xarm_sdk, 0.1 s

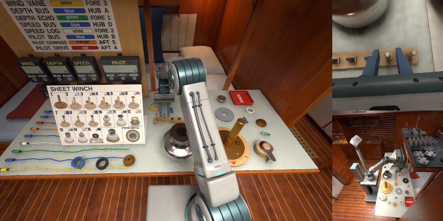R 523 150 50, -58 -1 -81, -1 100 0, 30. Base. Head -1 47. Camera 3 149 647, 68 -1 -73, -1 -100 0
arm.set_servo_cartesian([522.6, 150.3, 50.4, -180.0, -35.6, -179.5])
arm.set_gripper_position(234)
base.move(0.0, 0.0, 0.0)
head.move(-0.8, 47.2)

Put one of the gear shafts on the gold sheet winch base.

arm.set_servo_cartesian([522.5, 150.4, 50.5, -180.0, -35.5, -179.5])
arm.set_gripper_position(2)
base.move(-0.1, 0.0, 0.0)
